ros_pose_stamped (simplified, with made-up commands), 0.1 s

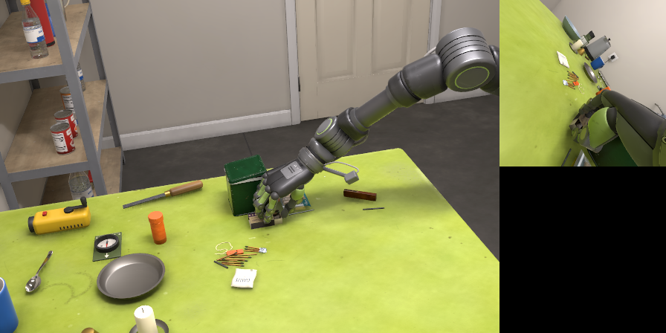R 428 -602 24, 6 -27 -96, 86 -47 19, 33, tips 18 31 111, 24 77 114, 7 83 114, -12 82 111, -28 83 97. Camera 1298 19 764, -68 -54 -50, -58 81 -9
pose: {position: {x: 0.4277, y: -0.6023, z: 0.0243}, orientation: {x: 0.855, y: 0.498, z: -0.042, w: 0.135}}
gripper: {position: 0.0328}
thumb: {thumb_x: 0.0175, thumb_y: 0.0311, thumb_z: 0.1112}
index: {index_x: 0.0243, index_y: 0.0773, index_z: 0.1138}
middle: {middle_x: 0.0068, middle_y: 0.0829, middle_z: 0.1141}
ring: {ring_x: -0.0115, ring_y: 0.0823, ring_z: 0.1114}
little: {little_x: -0.0281, little_y: 0.0829, little_z: 0.0972}

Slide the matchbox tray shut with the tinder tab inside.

pose: {position: {x: 0.4303, y: -0.6042, z: 0.0224}, orientation: {x: 0.852, y: 0.501, z: -0.042, w: 0.148}}
gripper: {position: 0.0174}
thumb: {thumb_x: 0.0173, thumb_y: 0.0396, thumb_z: 0.1095}
index: {index_x: 0.0247, index_y: 0.0709, index_z: 0.1139}
middle: {middle_x: 0.0068, middle_y: 0.0759, middle_z: 0.1142}
ring: {ring_x: -0.0115, ring_y: 0.0753, ring_z: 0.1114}
little: {little_x: -0.0281, little_y: 0.0759, little_z: 0.0992}
